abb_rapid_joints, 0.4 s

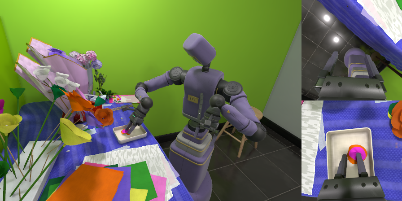R joints 52 54 -52 117 30 -88 -106, 435 -227 28, 55 -23 -80, -40 -92 -1, 23. L joints 64 47 -39 133 66 -116 64, 355 151 119, 34 0 -94, 0 -100 0, 68. Torso joints 226. Camera 1033 314 649, -73 -50 -48, -59 80 6
T_ROB_R: MoveAbsJ [52.3,54.1,-52.0,117.1,30.3,-88.3,-106.1], vmax, fine, tool0;
T_ROB_R: g_MoveTo 23.4;
T_ROB_L: MoveAbsJ [63.9,46.6,-38.5,133.5,65.9,-115.7,64.3], vmax, fine, tool0;
T_ROB_L: g_MoveTo 68.0;
Set_torso [226.4];

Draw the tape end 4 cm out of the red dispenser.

T_ROB_R: MoveAbsJ [53.5,55.7,-51.2,123.5,29.3,-92.6,-104.1], vmax, fine, tool0;
T_ROB_L: MoveAbsJ [63.8,46.7,-38.5,133.6,65.9,-115.7,64.3], vmax, fine, tool0;
